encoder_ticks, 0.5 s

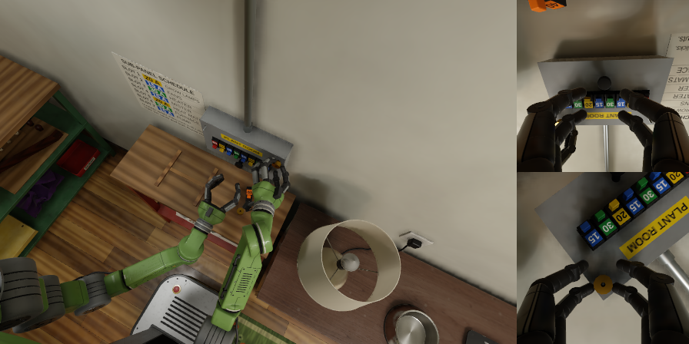R joints -3 -19 56 90 30 -65 -44, 653 -122 1157, 93 23 -30, 0 80 60, 38, tips 18 -27 147, 18 27 147, -18 20 144, -18 -20 144. L joints -38 -14 17 91 -85 -42 10, 578 2 1036, 99 -2 12, 1 100 6, 46, tips 18 31 146, 18 -31 146, -18 -31 146, -18 31 147. Torso joints 760. Base. Camera 296 -211 1972, 36 14 -92, 45 -89 4
2013,1833,2680,3077,2391,1307,1549,38,18,-27,147,18,27,147,-18,20,144,-18,-20,144,1620,1889,2244,3080,1080,1568,2161,46,18,31,146,18,-31,146,-18,-31,146,-18,31,147,760,0,0,2048

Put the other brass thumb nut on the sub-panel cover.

1926,1823,2565,3117,1985,1606,1709,38,18,-27,147,18,27,147,-18,27,146,-18,-27,147,1621,1890,2244,3079,1080,1568,2161,46,18,31,146,18,-32,147,-18,-31,146,-18,31,147,760,0,0,2048
